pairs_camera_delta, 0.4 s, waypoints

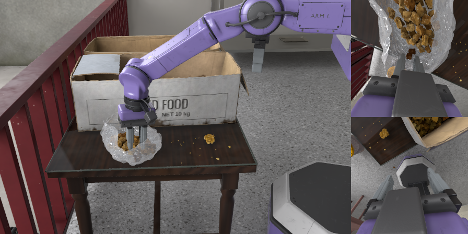R 256 -167 1013, 1 89 45, 27 -44 86, 94. L -113 79 942, -7 89 46, 94 -9 32, 24. Camera 1027, -1 -89 -45

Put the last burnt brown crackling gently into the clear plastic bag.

R: position x=+0 y=+0 z=+0 | L: position x=+23 y=-76 z=-45 rotation rx=-0.2 ry=+0.1 rz=-0.2 grip=+69
